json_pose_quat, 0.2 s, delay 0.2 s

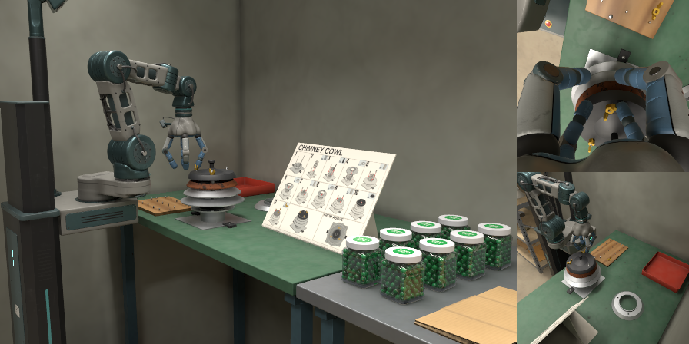R 321 -120 192, 0 -1 -100, 89 -46 0, 58, tips 0 -36 158, 35 0 157, 0 41 159, -35 0 157. Base. Camera -610 -1707 437, 61 78 -15, 79 -62 -1
{"arm": {"position": [0.321, -0.120, 0.192], "rotation": [0.003, 0.853, 0.521, -0.001], "gripper": 0.058, "thumb": [0.000, -0.036, 0.158], "index": [0.035, 0.000, 0.157], "middle": [0.000, 0.041, 0.159], "ring": [-0.035, 0.000, 0.157]}, "base": [0.000, 0.000, 0.000]}

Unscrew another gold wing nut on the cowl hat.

{"arm": {"position": [0.294, -0.143, 0.192], "rotation": [0.001, 0.853, 0.522, -0.001], "gripper": 0.051, "middle": [0.000, 0.034, 0.157]}, "base": [0.000, 0.000, 0.001]}
